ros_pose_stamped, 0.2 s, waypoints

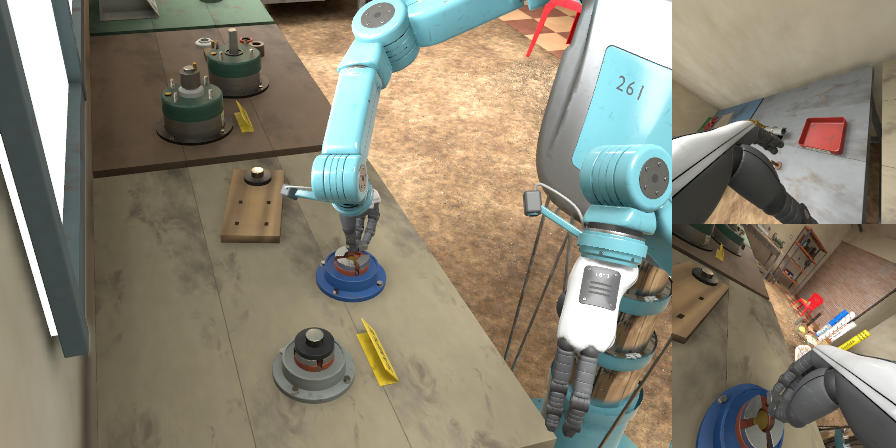R 369 -309 72, -5 -2 -100, -88 -47 5, 11, tips 15 33 125, 22 59 126, 4 59 125. L 464 166 221, 0 0 -100, -81 -59 0, 96, tips 15 12 123, 21 -106 124, 4 -106 125. Base. Camera 958 412 760, -49 -65 -58, -81 58 3
right_pose: {position: {x: 0.3687, y: -0.3093, z: 0.0719}, orientation: {x: 0.856, y: -0.517, z: -0.015, w: 0.021}}
right_gripper: {position: 0.0113}
right_thumb: {thumb_x: 0.0149, thumb_y: 0.0329, thumb_z: 0.1249}
right_index: {index_x: 0.0215, index_y: 0.0594, index_z: 0.1258}
right_middle: {middle_x: 0.0044, middle_y: 0.0591, middle_z: 0.1253}
left_pose: {position: {x: 0.4640, y: 0.1657, z: 0.2213}, orientation: {x: -0.891, y: 0.454, z: 0.002, w: 0.001}}
left_gripper: {position: 0.0960}
left_thumb: {thumb_x: 0.0152, thumb_y: 0.0119, thumb_z: 0.1231}
left_index: {index_x: 0.0212, index_y: -0.1056, index_z: 0.1242}
left_middle: {middle_x: 0.0041, middle_y: -0.1062, middle_z: 0.1253}
base: {forward: 0.0000, left: 0.0000, turn_left: 0.000}

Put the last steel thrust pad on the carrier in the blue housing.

right_pose: {position: {x: 0.3687, y: -0.3093, z: 0.0659}, orientation: {x: 0.857, y: -0.515, z: -0.015, w: 0.021}}
right_gripper: {position: 0.0000}
right_thumb: {thumb_x: 0.0156, thumb_y: 0.0389, thumb_z: 0.1235}
right_index: {index_x: 0.0212, index_y: 0.0553, index_z: 0.1245}
right_middle: {middle_x: 0.0044, middle_y: 0.0574, middle_z: 0.1248}
